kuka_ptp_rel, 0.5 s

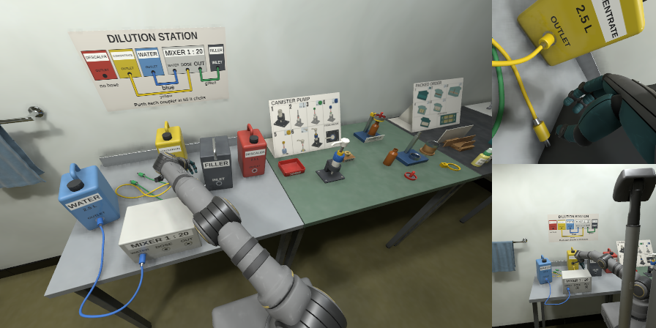R joints -34 65 -17 39 -28 55 45, 667 193 71, 2 -33 -94, 98 -16 8, 29, tips 12 18 104, 23 59 107, 4 60 106. Torso joints 497. Base. Camera 21 136 658, 73 -21 -65, -27 -96 0

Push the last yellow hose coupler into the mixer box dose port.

PTP_REL {A1 -0.97, A2 -1.38, A3 -0.75, A4 2.76, A5 -0.17, A6 -0.15, A7 2.51}
GRIP(32.5)
SET_thumb({thumb_x 1.0, thumb_y 1.2, thumb_z 1.1})
SET_index({index_x -2.2, index_y 0.3, index_z -0.8})
SET_middle({middle_x 0.0, middle_y -1.2, middle_z 0.2})
